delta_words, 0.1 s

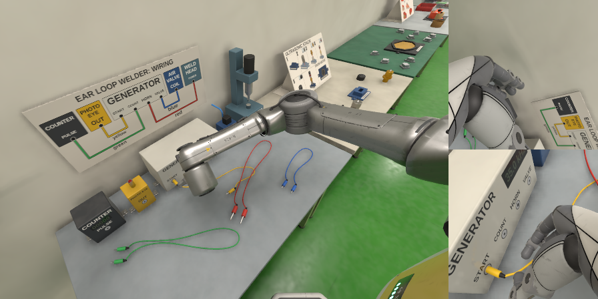R -191 613 448, -72 67 16, 54 40 74, 10, tips 17 32 123, 18 70 124, 7 47 79, -11 43 71. L -373 229 35, 12 13 98, 90 -44 -5, 104, tips 9 10 133, 25 -112 135, 6 -113 135, -11 -113 131. Base. Camera 704, -5 71 70, 100 7 0

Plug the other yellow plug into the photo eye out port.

R right 26 away 4 tipaway 1 ccw 9 open 1t500500500i500500500m500500500r500500500 L right 0 tipaway 0 B500500500
